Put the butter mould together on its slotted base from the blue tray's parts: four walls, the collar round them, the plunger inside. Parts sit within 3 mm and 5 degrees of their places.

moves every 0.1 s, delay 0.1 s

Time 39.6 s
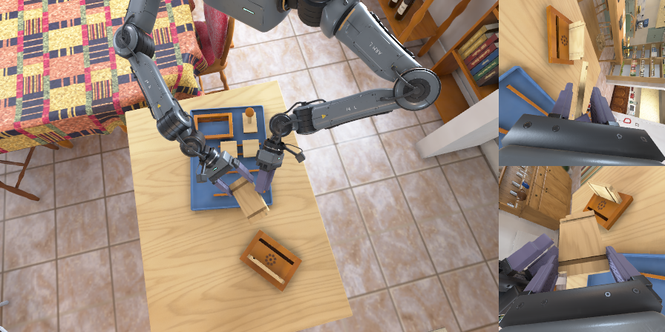C572 R494723304567555450426558465085e412672404 L509718299474552418454419463034e601647347

R500500500500500499500 L494508491
L495506494
L497503497
hold
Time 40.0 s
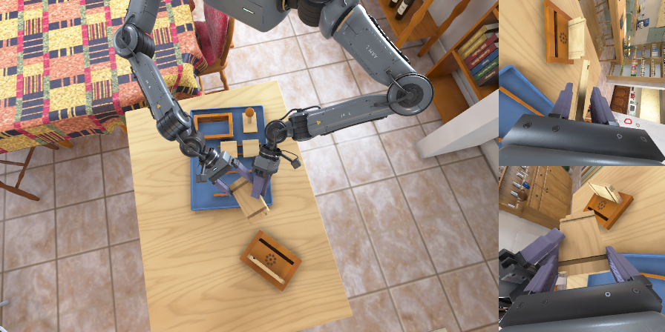C572 R494723304567555450427559465085e412672404 L506721296474552418453419463034e599648345

L500500500
L500500500500501500466
hold
hold
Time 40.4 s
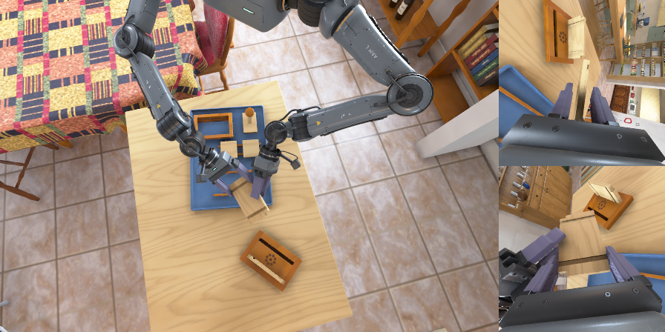C572 R494723304567555450427559465085e412672404 L507721296474552419453419464034e599648345

hold
hold
hold
hold
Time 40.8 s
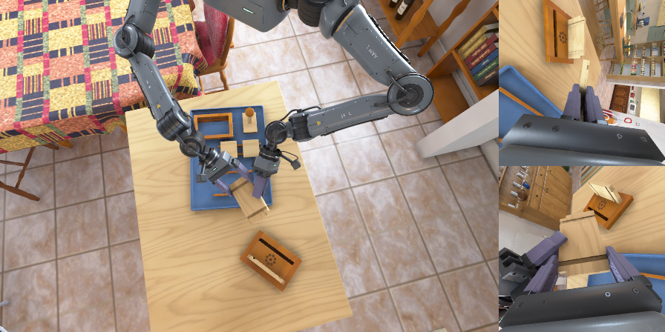C572 R494723304567555450427558465085e412672405 L507721296474552419453420463012e599648345

hold
hold
hold
R500500500500500500510
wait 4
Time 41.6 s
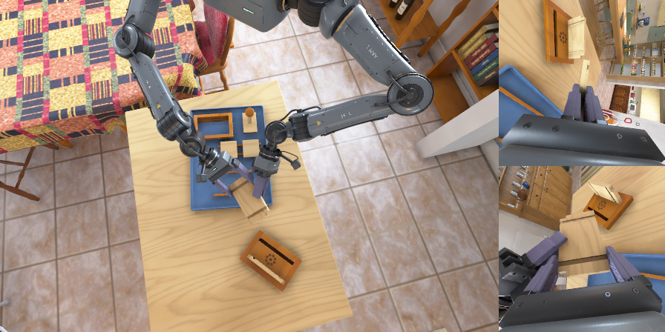C572 R494723304567555450427558465094e412672404 L507721296474552419453420464011e599648345

hold
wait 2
R493493503
R486486506 L500500499500499500500
R480484510500501502500 L502503493502498498500
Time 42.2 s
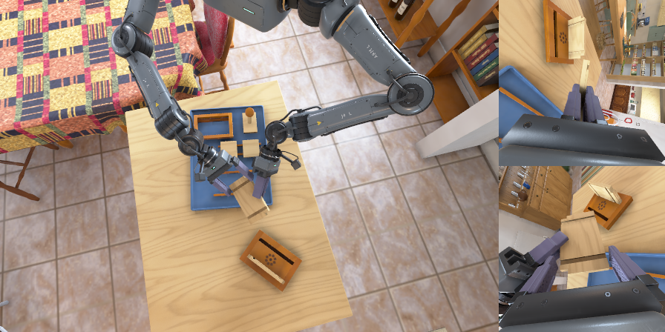C572 R491720306567555450427558465094e408671406 L507721296474552419453420463011e599648345

R480487514499502503486 L506506487504497495500
R486499520499503506500 L510507482505496493500
R492512524498504508500 L512508479506495492500
R496520527497506510500 L515509476507493490500
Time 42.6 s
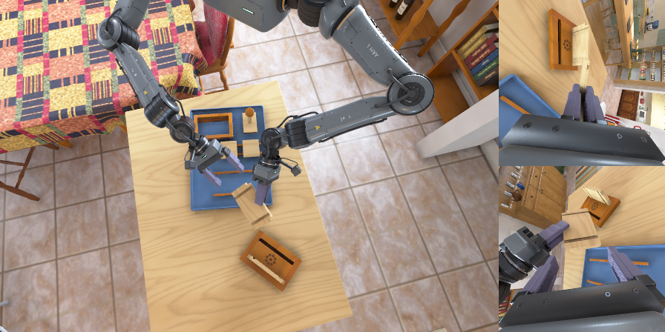C572 R484719314560559446420551468080e398672412 L510724288484560421448427455011e596647343

R495524530497507512500 L516511473508492489500
R496526533497507513500 L517512470508492488500e470502482
R496527534497508513500 L518512469509492487500
R496528535497508513500 L517511469509491487500
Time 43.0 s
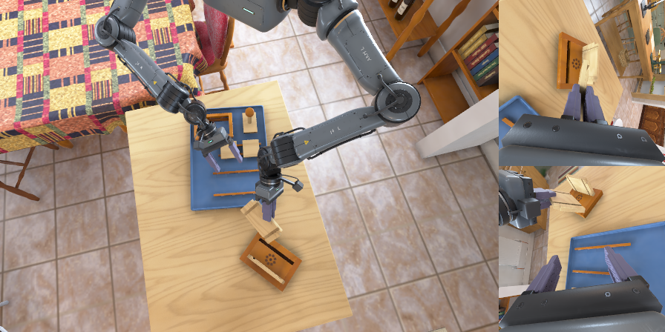C572 R482731328541566437409533476080e393677419 L518729275504570429443443441011e585648336

R495527534497508513500 L517511470509491488500
R496527534497507513500 L516511470508492488500
R496525532497507512500 L516510471508493488500
R496523529497507511500 L514512474507493489500
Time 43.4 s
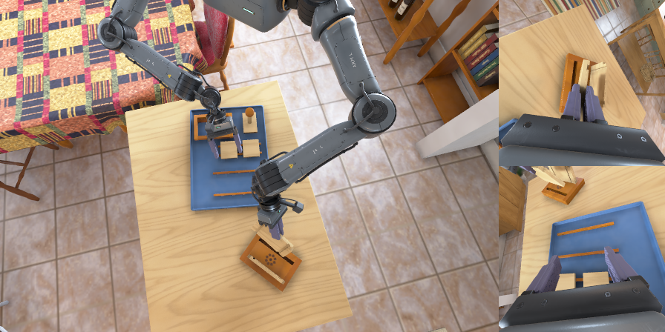C572 R480742343520569430402514485080e392682423 L525734262526576440443463427011e570650330

R497519524498506509500 L510517480506495492500
R498515520498505508500 L507520487504497495500
R498511515499503506500 L503519494501499497500
R499507510499502504500 L501514498
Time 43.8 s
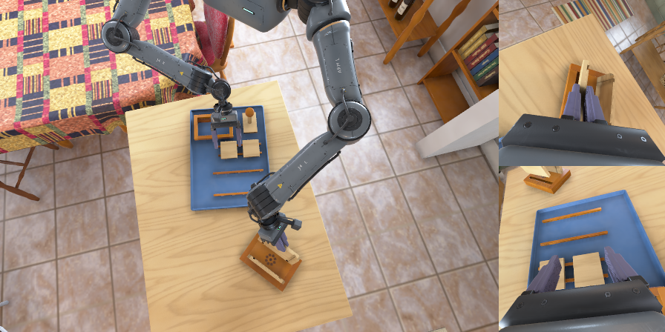C572 R479749353507568427400502492080e395682421 L529742256536577447444472422011e560655328

R499504505 L500507500500500500500
L501501500
hold
hold
L500500500
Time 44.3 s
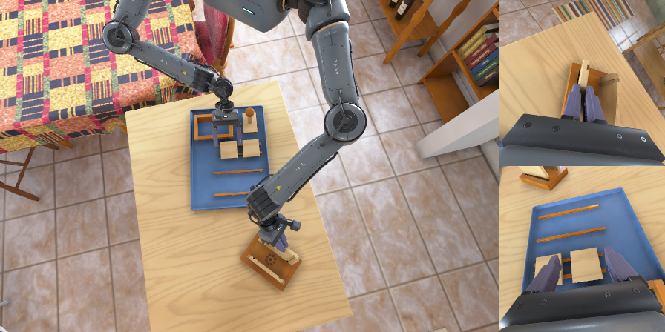C572 R479750354505568427400500493080e395682420 L529743256536577447444472422011e559655328

L500502499
L500504499
L500504500
L501502500
L502501499
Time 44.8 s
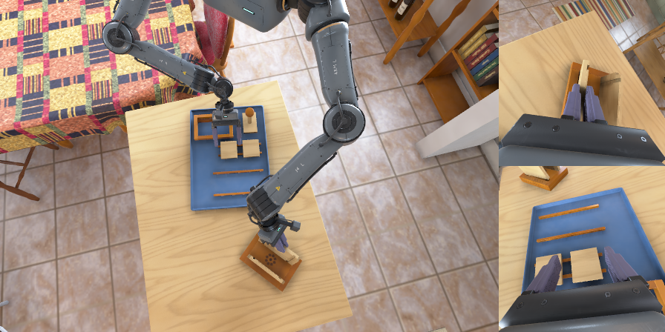C572 R479750354505568427400500493080e395682420 L529745256536577447444473422011e559656329

L502501498499500499500
L500501499498500498500
L500501501
L501500502499500499500
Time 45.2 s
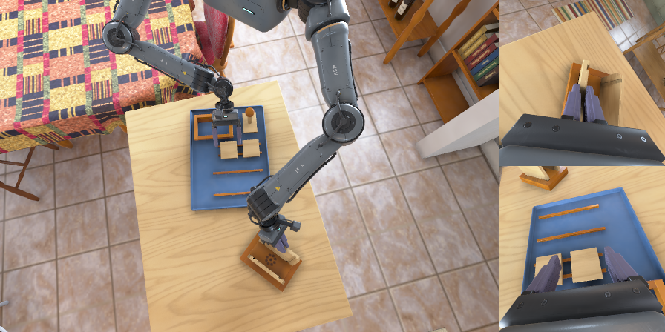C572 R479750354505568427400500493080e395682420 L529746256537575446444472422011e558657329

L501500502501500499500
L500500500503500497500
L498500498505500496500
L497501497505500496500
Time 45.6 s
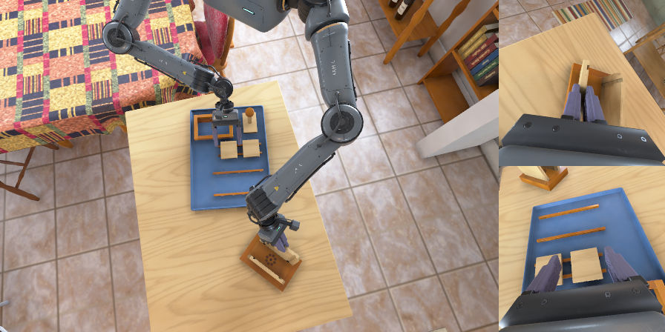C572 R479750354505568427400500493080e395682420 L529746256539576448443476422011e555657328

L497501497505500496500
L498500497505500496500
L497500497505500496500
L497501497505500496500
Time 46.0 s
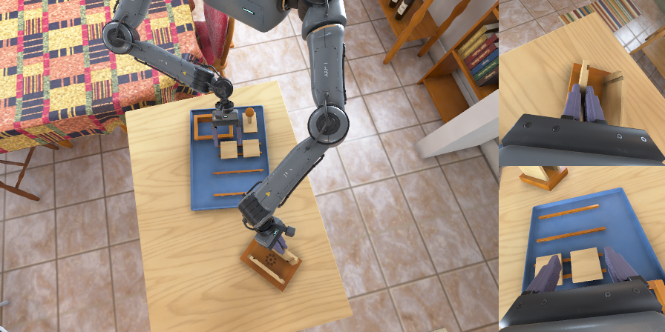C572 R479750354505568427400500493080e395682420 L528746254544577454442486420011e547658328

L497502496505500496500
L498502496505500497500
L497501497504500497500
L497501497503501497500
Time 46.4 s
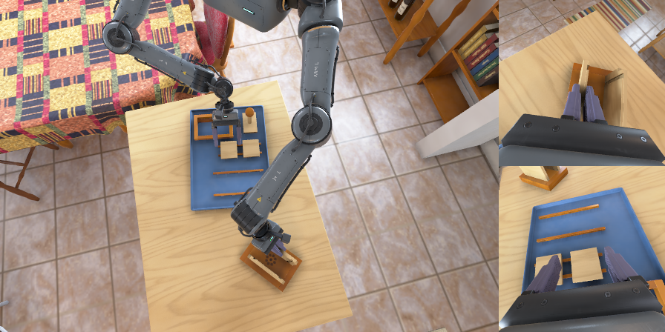C572 R479750354505568427400500493080e395682420 L527747253548578461441495419011e537659329

L497502498503501498500
L498502498502500499500
hold
hold
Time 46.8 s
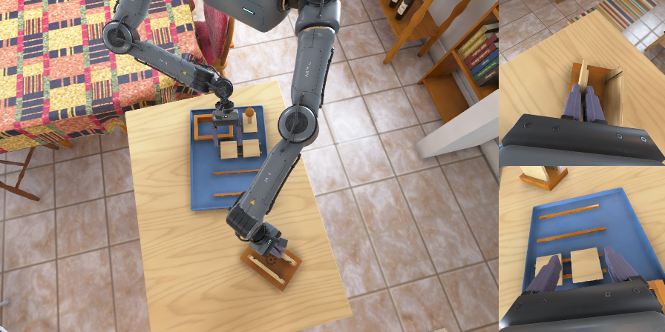C572 R479750354505568427400500493080e395682420 L526747252551578463441500419011e531660330

L500500500500500500500
hold
hold
hold
